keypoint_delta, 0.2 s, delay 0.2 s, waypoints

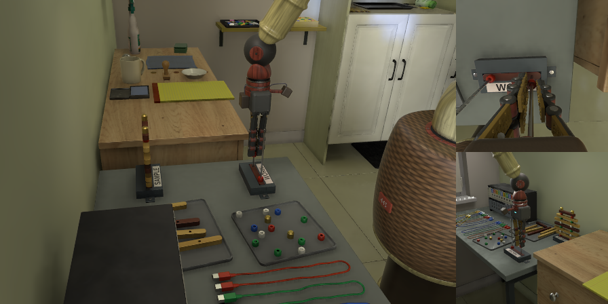R 91 517 1020, 1 100 0, -21 1 98, 13. Base. Camera 1384, 1 46 89, 100 -3 0

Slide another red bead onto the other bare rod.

R500517500497500513503500487 B500500500
